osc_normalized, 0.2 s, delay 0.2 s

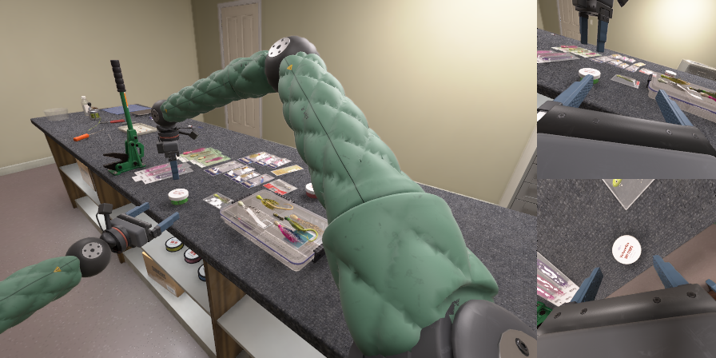R 951 -500 1031, 0 0 -100, -88 48 0, 88. L 786 -346 1001, 26 -97 0, -97 -26 0, 110. Camera 127 -74 1431, 59 -68 -45, -75 -66 1

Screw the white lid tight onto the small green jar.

done
